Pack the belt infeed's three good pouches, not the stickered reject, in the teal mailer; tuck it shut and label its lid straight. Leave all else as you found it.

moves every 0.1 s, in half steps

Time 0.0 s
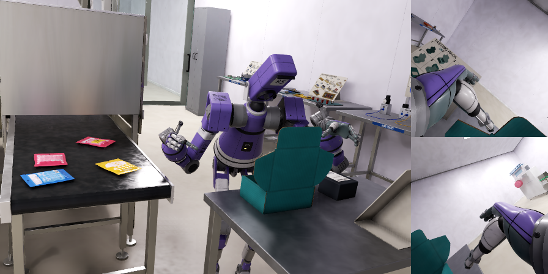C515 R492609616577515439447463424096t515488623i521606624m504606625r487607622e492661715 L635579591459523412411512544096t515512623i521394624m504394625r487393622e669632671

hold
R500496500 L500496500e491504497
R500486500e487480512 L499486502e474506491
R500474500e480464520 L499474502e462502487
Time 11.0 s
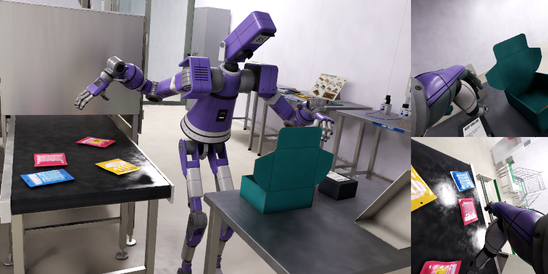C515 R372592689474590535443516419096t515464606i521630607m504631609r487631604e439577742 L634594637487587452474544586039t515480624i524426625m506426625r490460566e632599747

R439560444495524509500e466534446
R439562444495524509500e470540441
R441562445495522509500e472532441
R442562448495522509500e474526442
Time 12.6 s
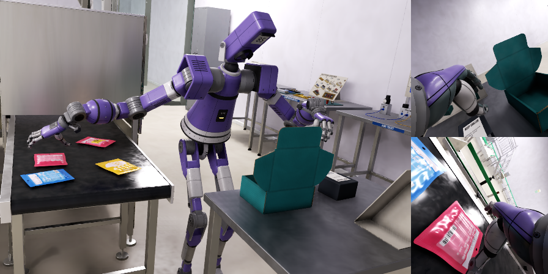C515 R334637655480591538409498458096t515464606i521630607m504631609r487631604e423591696 L634594637487587452474544586039t515480624i524426625m506426625r490460566e632599747

hold
hold
hold
R501518498
R501536498500502500500
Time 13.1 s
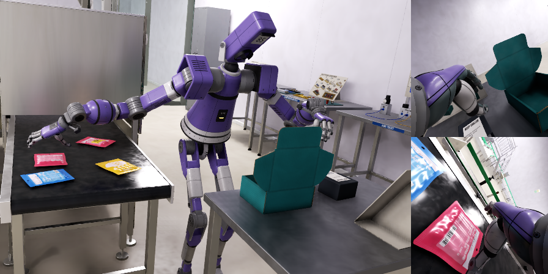C515 R334638655480591537409498458096t515464606i521630607m504631609r487631604e423591696 L634594637487587452474544586039t515480624i524426625m506426625r490460566e632599747

R501552498
R501560496
R503556499
R503544499500502500500
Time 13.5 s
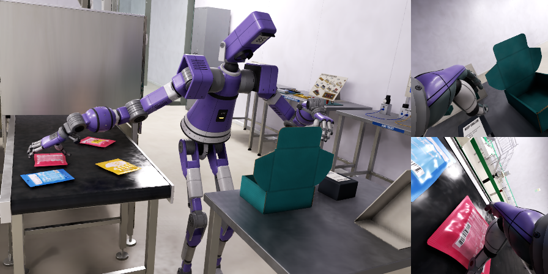C515 R335650654481591538409498459096t515464606i521630607m504631609r487631604e425594692 L633594637487587452474544586039t515480624i524426625m506426625r490460566e632599747

R502524501
hold
R500500500
hold
Rt500502503i500497503m500496503r500497502
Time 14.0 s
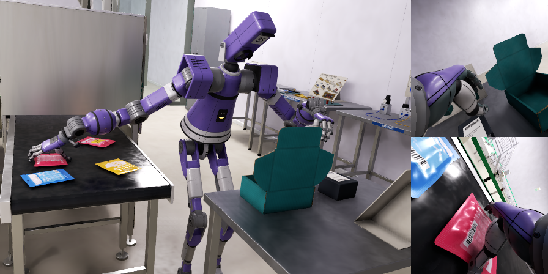C515 R335653654481590538409498459096t515464606i521629607m504631609r487631605e425595690 L634594637487587452474544586039t515480624i524426625m506426625r490460566e632599747

R501498498t500508507i500492507m500491507r500492507
R501494498t500511509i500489509m500487510r500489510
R501492498t500511508i500488509m500488509r500489509
R501494498t501509506i500488508m500488508r500488508
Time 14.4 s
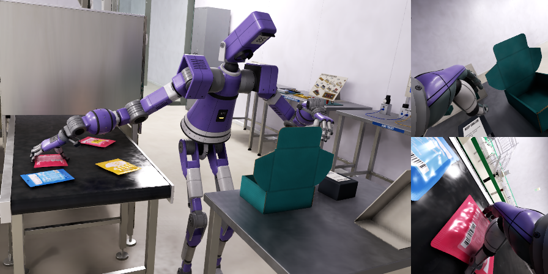C515 R335652654481591538409498459096t514474615i521618617m504617619r487619615e425594690 L634594637487587452474544586039t515480624i524426625m506426625r490460566e632599747

R501496498i500488508m500488507r500487508
R501496498t501505503i500487507m500487505r500488506
R501496498t500505503i500485506m500487503r500488503
R503496499t500506503i501483504m500488501r500488501
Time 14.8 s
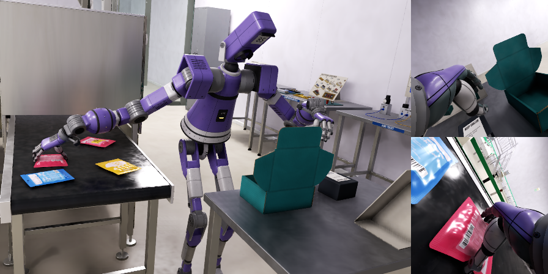C515 R335650653481590538409497459096t515479618i520609623m504605625r487605621e425594691 L634594637487587452474544586039t515480624i524426625m506426625r490460566e632599747

R503496499500500500500t500509505i501487503m500489501r500488500
R503498499t500509504i501492501m500487500r500488500
R501498498t500512504i501491501m500488500r500488500
R501496496t500513503i501487501m500488500r500488500
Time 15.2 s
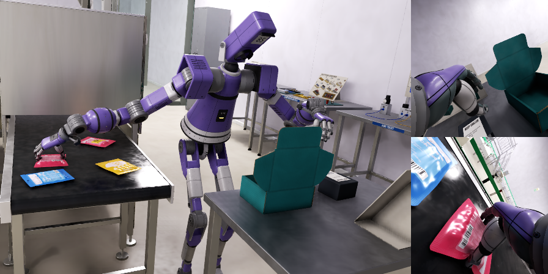C515 R335649653480590538409497459089t515489623i521597625m504590625r488588621e425594691 L634594637487587452474544586039t515480624i524426625m506426625r490460566e632599747

Rt500511502i500485501m500488500r500488500
Rt500513501i500487500m500488500r500488500
Rt500514500i500488500m500488500r500488500
R502500501500500500500t500513500i500488500m500488500r500488500
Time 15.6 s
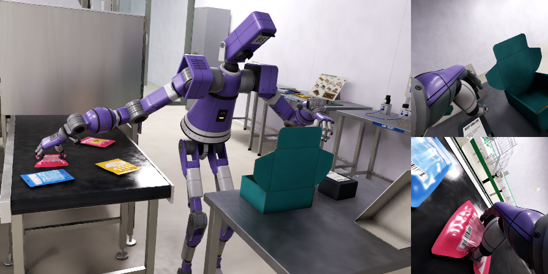C515 R335649653480590538409497459068t515500624i521585625m504579626r488575622e425594691 L634594637487587452474544586039t515480624i524426625m506426625r490460566e632599747

Rt500513500i500488500m500487499r500488500
Rt500513500i500488500m500487499r500493500
R500500500499500502500t500501500i500488500m500488499r500495500
Ri501487499m500494499r500497500
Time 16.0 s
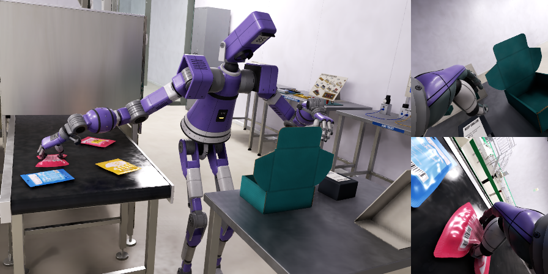C515 R336649653480590537409496459048t515508624i520574626m504567626r488564622e425595692 L634594637487587452474544586039t515480624i524426625m506426625r490460566e632599747

Rt500502500r500499500
Rt501511500i500498499
Rt501518500i500497499m500497499r500501500
R500502500499500502500t501521499i500494498m500495498
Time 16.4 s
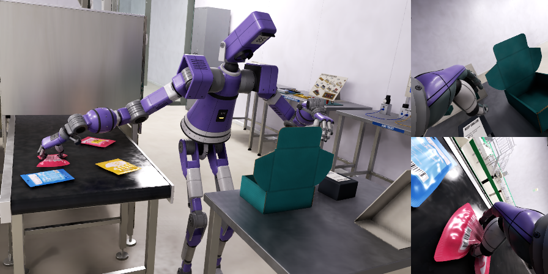C515 R336649653479590537409496459044t515509624i521570625m504565625r488563622e425595692 L634594637487587452474544586039t515480624i524426625m506426625r490460566e632599747

R500500500t501519498i500492498m500494498r500499500
Rt501511499i500493499m500494499r500497500
Rt501505500i500496500m500495500r500496500
Rt500504500i500496500m500495500r500496500
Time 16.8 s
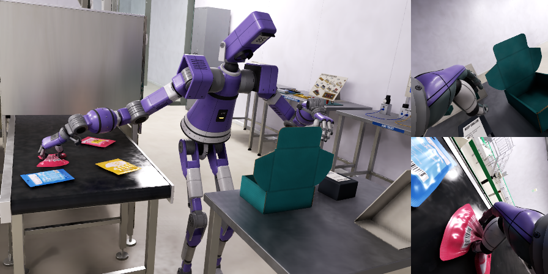C515 R336649653478590537409495459031t515519624i521566625m504562625r487560621e425595692 L634594637487587452474544586039t515480624i524426625m506426625r490460566e632599747

Rt500506500m500495500r500496500
Rt500507499i500494499m500495499r500497500
Rt501508499m500494499r500497500
Rt501509499i500494499
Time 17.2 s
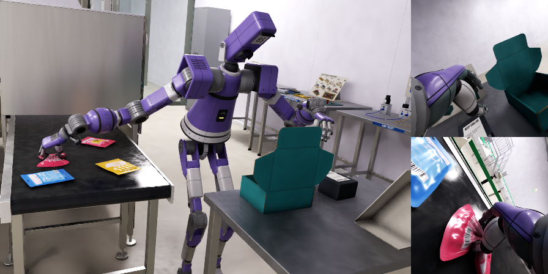C515 R336649653478590537409495459027t515520624i521564625m504558626r487556622e425595692 L634594637487587452474544586039t515480624i524426625m506426625r490460566e632599747

Ri500494499m500495499r500498500
Rt501509499m500495499r500498500
Rt501509499i500494499m500495499r500498500
Rt501510499i499494499m500495499r500498500
Rt500510498i499493498m500495498r500498500
R500498500t500511498i500493498m501494498r500497500
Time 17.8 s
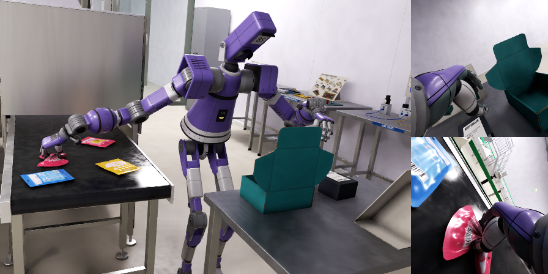C515 R336649653478590537409495459019t515523624i521560625m504555626r487553622e425595692 L634594637487587452474544586039t515480624i524426625m506426625r490460566e632599747

R500492500
R500484500
R499470502t501508499r500499500
R499456502t500507499i499495499m500496499r500499500
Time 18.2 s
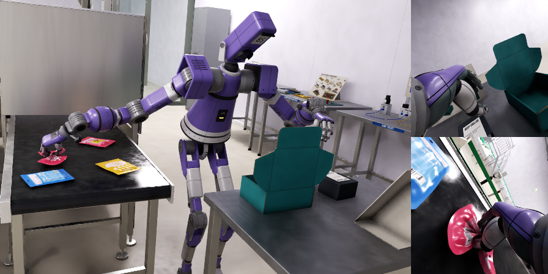C515 R336645653479590537409495459014t515526624i522558625m505552625r487550622e425594693 L633594637487587452474544586039t515480624i524426625m506426625r490460566e632599747

R500446500t500505499r500498500
R501440498i499496500m500497500r500498500
R500438500m500497499r500498500
R500438500t500504500r500498500
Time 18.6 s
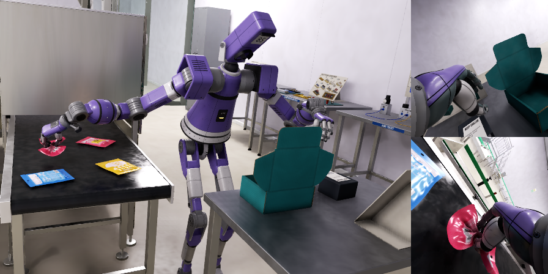C515 R336633653478590537409495459013t515527624i521558626m504551626r487548622e423591696 L634594637487587452474544586039t515480624i524426625m506426625r490460566e632599747

R500446500t500503500i500496499m500497499
R498454499
R501474498
R500492500
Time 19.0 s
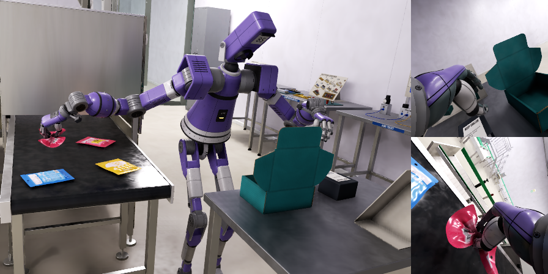C515 R335624653478590537409495459013t515525625i521557626m504550625r487547622e422589697 L634594637487587452474544586039t515480624i524426625m506426625r490460566e632599747

hold
hold
hold
R518494479496496499500t500506499i500496499m500497499
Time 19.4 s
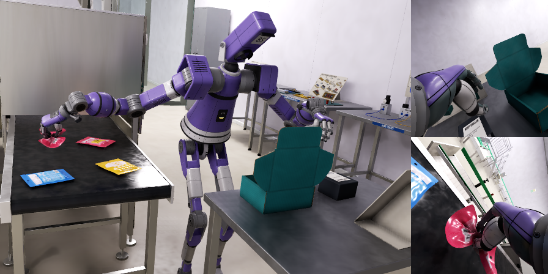C515 R336624653479590537409495459013t515525625i521557626m504549625r487547622e422588697 L633594637487587452474544586039t515480624i524426625m506426625r490460566e632599747

R539490457494490500500t500510498i500493498m500496499
R554486439489486500500t501512498i500492498m500495499
R564482427487482500500
R571482421487482500500t500511497i499494498
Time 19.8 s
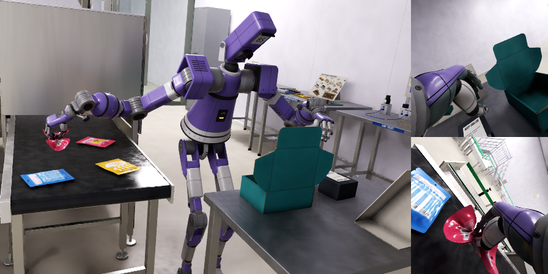C515 R346621640475593528413491451007t516529625i521554625m504548626r487547622e424592697 L634594637487587452474544586039t515480624i524426625m506426625r490460566e632599747

R573482422487482500500i499494499m500496498
R572482424487482500500t500510498i500494499
R574482423487480500500e508512490
R576482425485480499500i500494498e506510489
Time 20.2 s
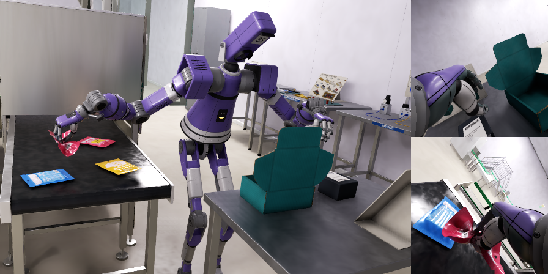C515 R362617623471594516421486441004t516531624i521551626m503548626r487547622e426596695 L634594637487587452474544586039t515480624i524426625m506426625r490460566e632599747

R577482426485482499500t500510498i499494498e508512484
R578484430487482500500e509512482
R580484431487482500500
R581486433487480500500
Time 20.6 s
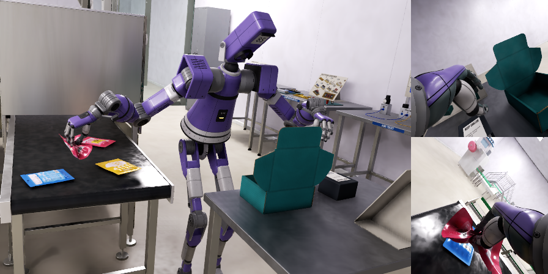C515 R379614607470595502430479432002t516532625i521551626m503548626r487547622e428598691 L634594637487587452474544586039t515480624i524426625m506426625r490460566e632599747

R582486436488480498500
R586486437486482497500i500494498
R589486441486482497500
R591488448488482498500
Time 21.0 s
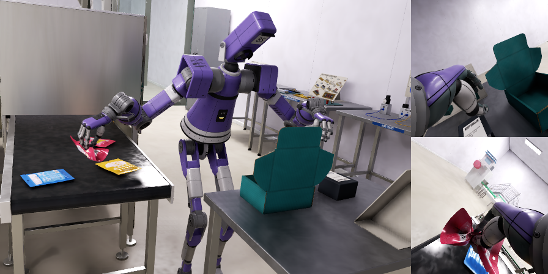C515 R397611593471595489439473425002t516532625i521551626m503548626r487547622e430601686 L634594637487587452474544586039t515480624i524426625m506426625r490460566e632599747

R595488449490480499500e506506479
R597490454490480499500i499494498e506504479
R598492458491482497500t500510497e511506476
R599494461491482497500e512508472
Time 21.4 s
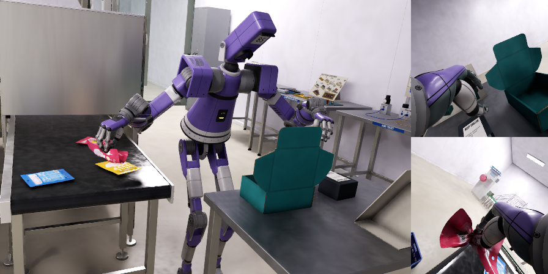C515 R418609582474594478450468420002t516533625i521550626m503548626r487547622e432602681 L633594637487587452474544586039t515480624i524426625m506426625r490460566e632599747

R601494462492480497500
R599494465493480495500
R601494468493482495500
R604498471495482496500
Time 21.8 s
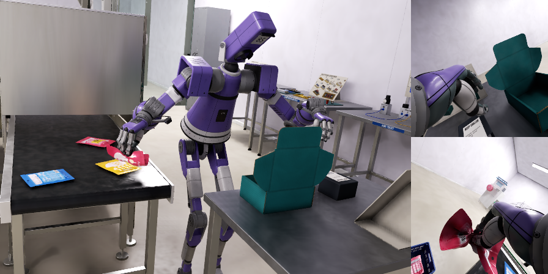C515 R440607574480593470461464415001t516533624i521550625m503548626r487547622e435604673 L633594637487587452474544586039t515480624i524426625m506426625r490460566e632599747

R597498477497482497500
R562498488499488497500
hold
hold
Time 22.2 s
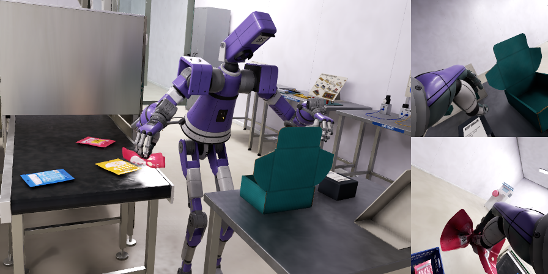C515 R454607571484593467468463413001t516533624i521550625m503548626r487547622e438605668 L634594637487587452474544586039t515480624i524426625m506426625r490460566e632599747

R498500499
hold
R511500498500498500500
R550500492500490500500
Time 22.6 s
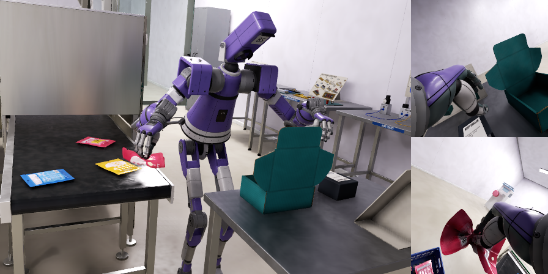C515 R455607571484593467468464412001t516533624i521550625m503548626r487547622e438605668 L634594637487587452474544586039t515480624i524426625m506426625r490460566e632599747

R588498487499484497500
R607498487501482498500e526502456
R608498490503482499500e529502455
R609498492503480499500
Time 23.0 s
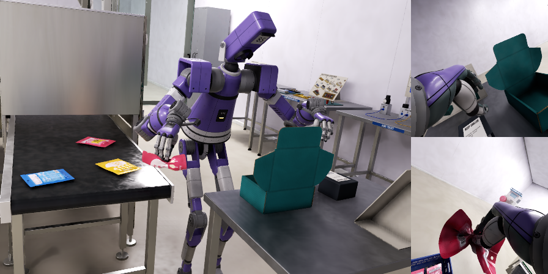C515 R476607568489593466479464409000t516533624i521549625m503547626r487547622e444606659 L634594637487587452474544586039t515480624i524426625m506426625r490460566e632599747

R608500496503480499500
R611500499504480501500
R609500503506480502500
R608500507506482502500
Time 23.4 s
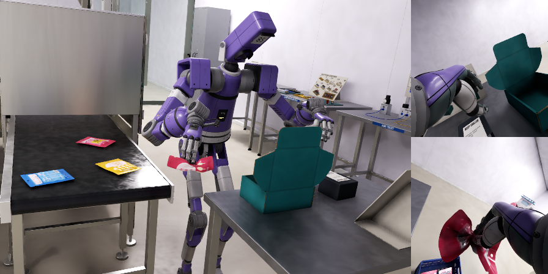C515 R497607567492594467491466406000t516533624i521549625m503547626r487547622e455608649 L633594637487587452474544586039t515480624i524426625m506426625r490460566e632599747

R607500511506482502500 L500500500
R607500517507482505500
R607502521506482506500
R608504526506482508500e568498471
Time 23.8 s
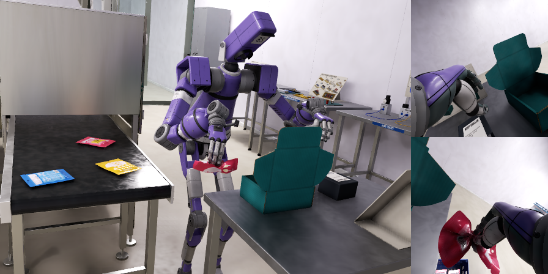C515 R523608571493595471506471404000t514534624i521549625m504547626r487547622e470609642 L633594637487587452474544586039t515480624i524426625m506426625r490460566e632599747

R603506528507484509500
R601506532507484509500
R602508534507484509500
R600508536505484510500
